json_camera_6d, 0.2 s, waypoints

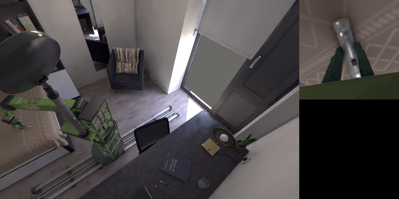R -1686 380 1758, -4 63 78, -27 -76 60, 29. Base. Camera 2345, 4 -63 -78
{"arm": {"position": [-1.686, 0.380, 1.758], "rotation": [-0.961, 0.189, -0.203, -0.274, -0.755, 0.595], "gripper": 0.029}, "base": [0.000, 0.000, 0.000]}

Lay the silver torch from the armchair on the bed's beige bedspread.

{"arm": {"position": [-1.686, 0.380, 1.758], "rotation": [-0.964, 0.175, -0.199, -0.261, -0.757, 0.599], "gripper": 0.069}, "base": [0.000, 0.000, 0.000]}
